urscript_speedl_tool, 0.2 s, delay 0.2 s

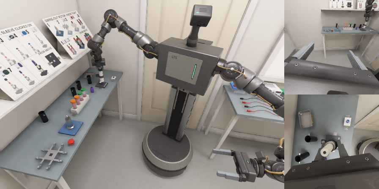R -357 645 1203, -6 91 42, 99 0 16, 34. L 351 598 320, -95 20 26, 30 20 93, 110. Base. Camera 828, 3 61 79, 100 -4 0

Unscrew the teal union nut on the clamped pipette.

speedl(in_tool([0.000, 0.003, -0.001, 0.90, -0.03, -1.89]), a=5) # right
rq_move(255) # right
speedl(in_tool([0.000, 0.000, 0.000, 0.00, 0.00, 0.00]), a=5) # left
rq_move(0) # left
set_base([0.000, 0.000, 0.00])
